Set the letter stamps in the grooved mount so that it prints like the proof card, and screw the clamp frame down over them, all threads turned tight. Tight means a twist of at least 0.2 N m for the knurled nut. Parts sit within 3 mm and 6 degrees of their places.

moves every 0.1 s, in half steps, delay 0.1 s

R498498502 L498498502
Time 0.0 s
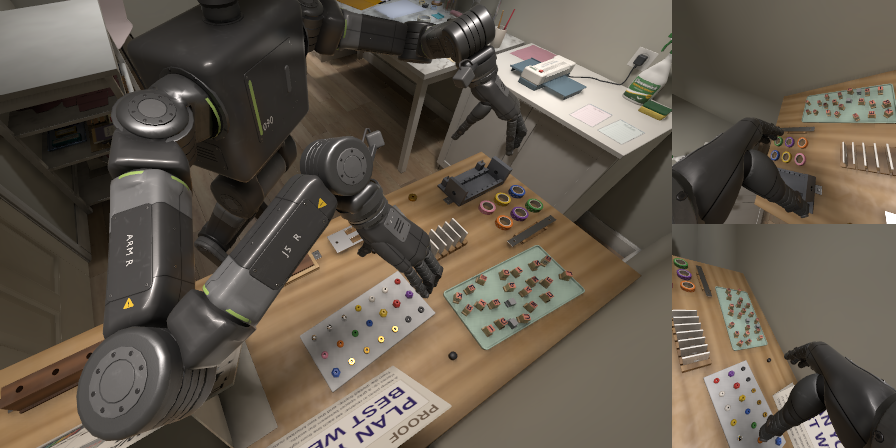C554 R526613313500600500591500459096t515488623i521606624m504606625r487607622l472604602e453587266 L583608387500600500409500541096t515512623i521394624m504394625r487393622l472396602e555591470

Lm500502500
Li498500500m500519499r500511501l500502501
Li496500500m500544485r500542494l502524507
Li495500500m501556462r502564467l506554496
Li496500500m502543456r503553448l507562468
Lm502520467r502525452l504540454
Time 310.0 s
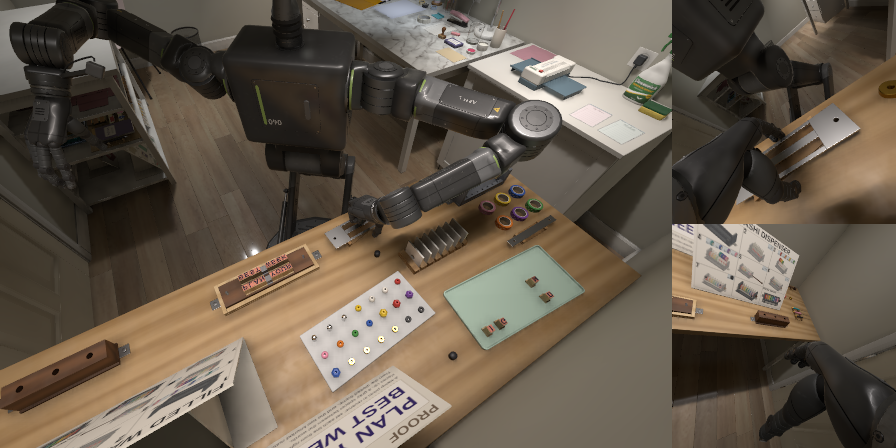C554 R364614375500600500485500401096t515488623i521606624m504606625r487607622l472604602e347576474 L523670375499600501555502417073t514488625i521402626m504398625r490458559l479460553e599597381

Lt501487500i500501500
Lt501491499m500503499
Lt501489498i500502500m500504499
Li500502500m500506500
Lt501491498m500508500
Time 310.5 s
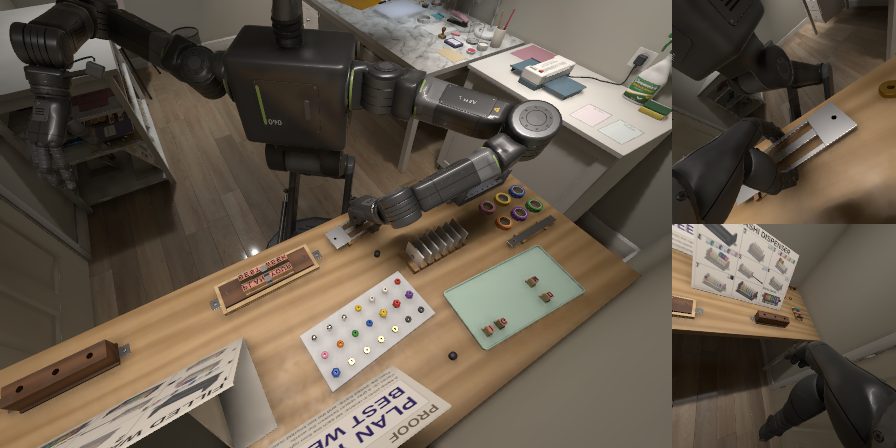C554 R364614375500600500485500401096t515488623i521606624m504606625r487607622l472604602e347576474 L523670375499600501555502417056t517473625i521401625m504403625r490458559l479460553e599597381

Li500503500
Li501505501
Li501506501
hold
hold
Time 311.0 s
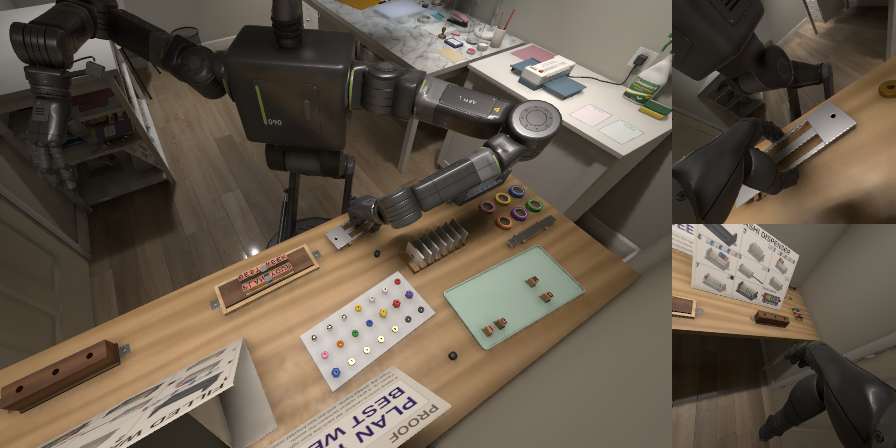C554 R364614375500600500485500401096t515488623i521606624m504606625r487607622l472604602e347576474 L523670375499600501555502417054t518472625i521402625m504404625r490458559l479460553e599597381

L500492498
L499486496500502500500
L501476492
L500468488500506498500
L492462477500508498500i499504500m500503500
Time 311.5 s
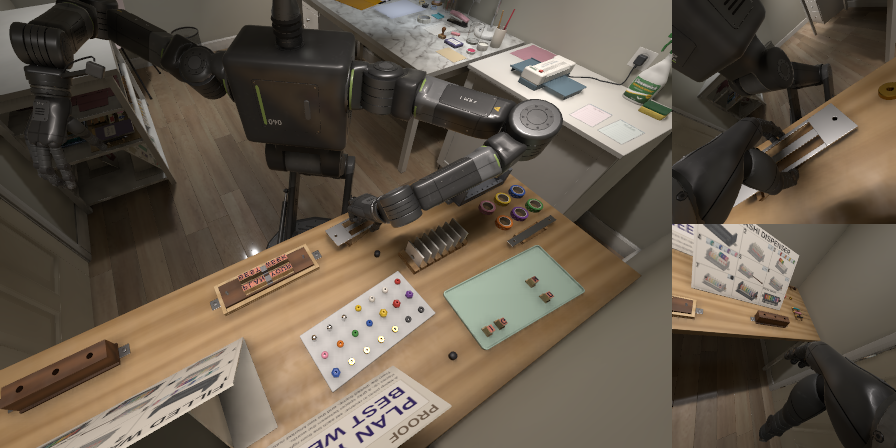C554 R364614375500600500485500401096t515488623i521606624m504606625r487607622l472604602e347576474 L522667375499600501555501416054t518473625i522403625m504405625r490458559l479460553e599597381

L480462465500512498500i498505501m500503500
L463470452500512498500i497507501
L447478444500512498500m501502500
L429486442500510498500i499508501e424482416
L412492439500508498500i501508501m501501500e411484412
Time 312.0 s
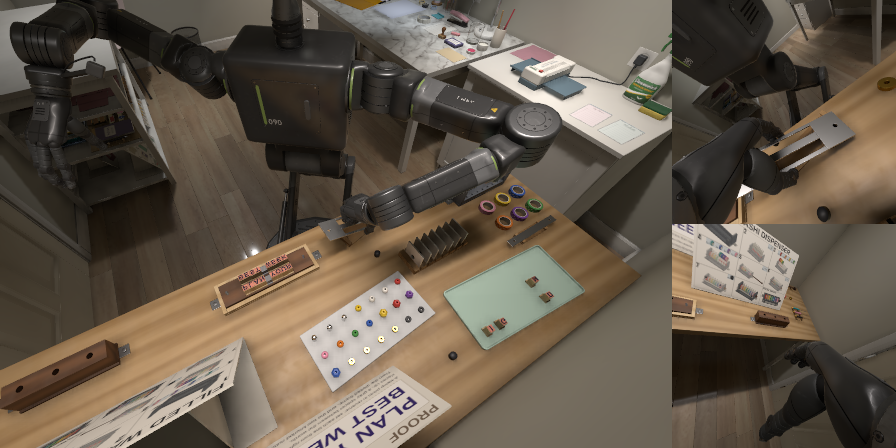C554 R364613375500600500485500401096t515488623i521606624m504606625r487607622l472604602e347576474 L516660366501600501547500412053t518472625i520402625m504407625r490458559l479460553e592593371

L402496438e406488417
L396498439e399496425
L396498439e401500436
L394498440e396504443
L396500439e396510452
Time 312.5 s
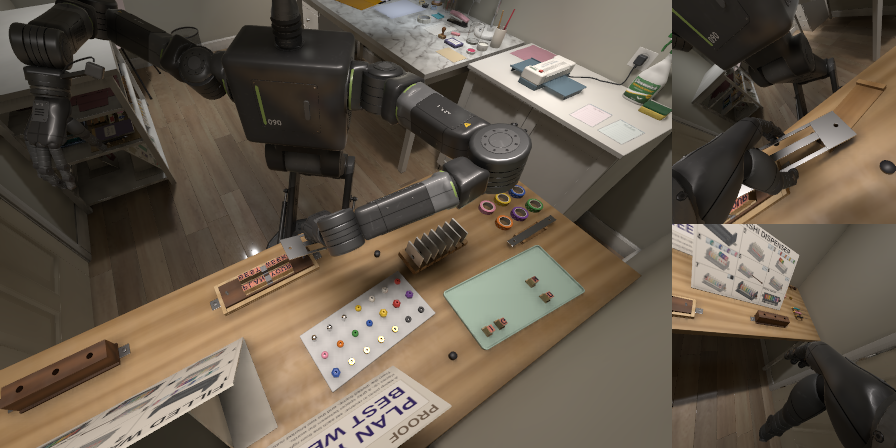C554 R364613375500600500485500401096t515488623i521606624m504606625r487607622l472604602e347576474 L493659352502600501544500410053t518472625i521403625m504407625r490458559l479460553e569591352

L398500439e391510459
L402502440e395510468
L409504447e398512476
L425506456e412514483
L441506466e429514490
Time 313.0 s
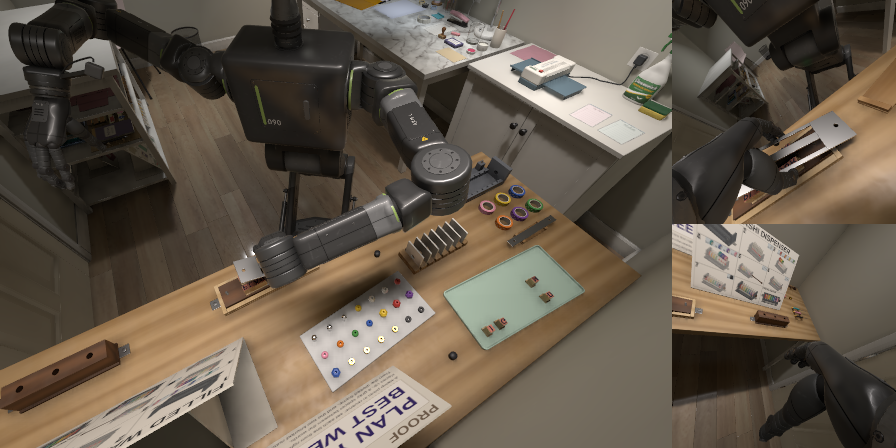C554 R363614375500600500484500401096t515488623i521606624m504606625r487607622l472604602e347576474 L469660338502600501544500410053t518472625i521403625m505407625r490458559l479460553e544594342

L463508476e455512496
L479506487e473508499
L493502493e488502500
hold
hold
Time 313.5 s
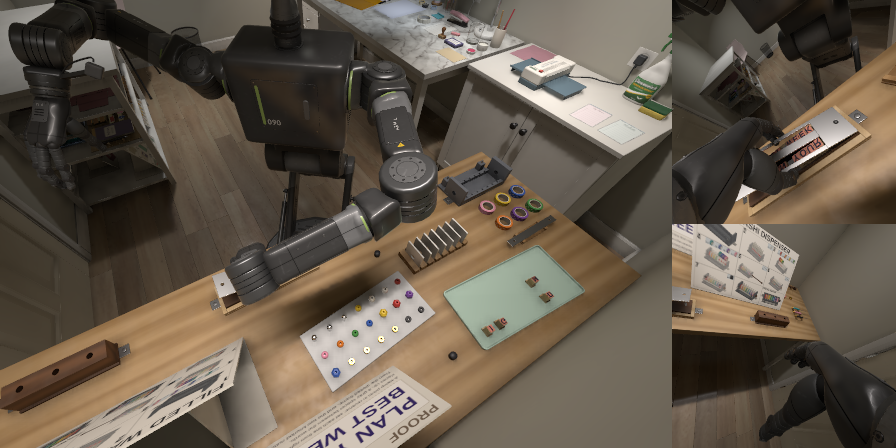C554 R364614375500600500485500401096t515488623i521606624m504606625r487607622l472604602e347576474 L459661332502600501544500410053t518472625i521403625m505407625r490458559l479460553e533596341

hold
hold
L500500500
L500502500502500498500
L500504500503500495500
L500504500503500493500
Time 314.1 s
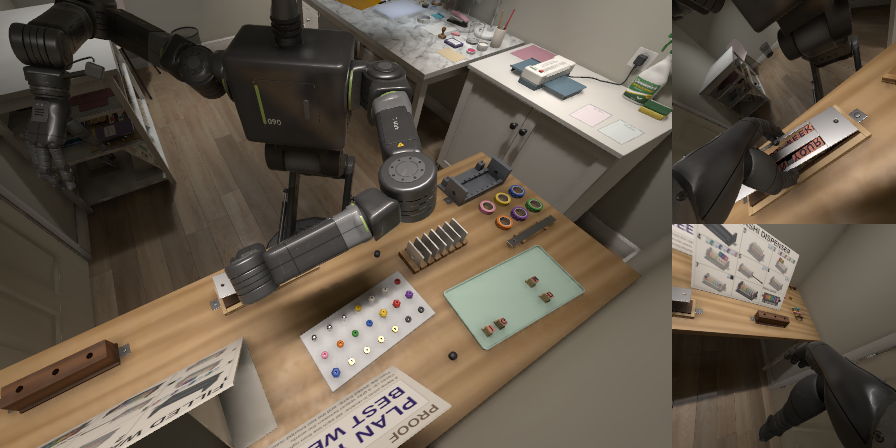C554 R364614375500600500485500401096t515488623i521606624m504606625r487607622l472604602e347576474 L459662332502600501544500410053t518472625i521403625m505407625r490458559l479460553e532596341

L500506500504500491500
L500508500504500491500
L498510500506500491500
L500508498504500491500
L500508498504500489500
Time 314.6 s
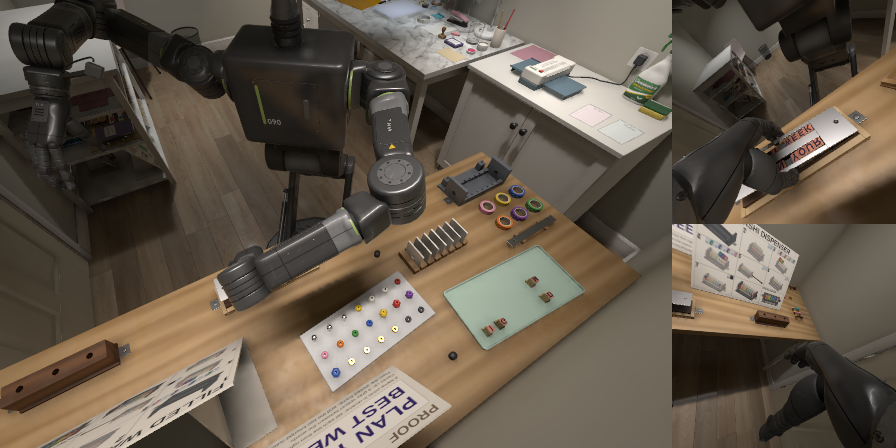C554 R363614375500600500484500401096t515488623i521606624m504606625r487607622l472604602e347576474 L459664332509599505544500410053t518472625i521403625m505407625r490458559l479460553e527598341

L500508500504500489500
L500508500504500491500
L500506500505500493500
hold
hold
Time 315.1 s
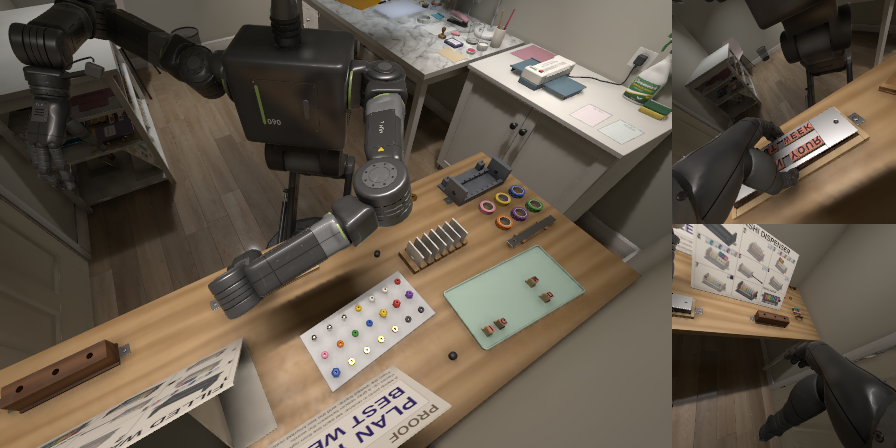C554 R363614375500600500485500401096t515488623i521606624m504606625r487607622l472604602e347576474 L459666332517598509544500410053t518472625i521403625m505407625r490458559l479460553e522600341

L502500500
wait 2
Li500506501m499500500
Li500507501m498500500
L502500500500498498500i500508501
L504500499
